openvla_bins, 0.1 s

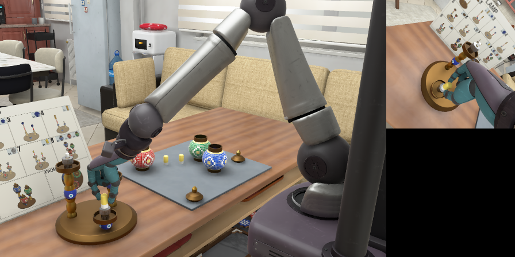R -215 167 952, -2 95 31, -90 -15 41, 10, tips 15 29 124, 15 65 125, 7 44 70, -10 40 62, -21 39 56. Base. Camera 566, 2 -95 -31

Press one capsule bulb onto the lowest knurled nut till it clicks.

128 128 128 128 128 128 22 128 137 128 128 122 128 127 127 130 128 128 130 128 128 130 128 128 128
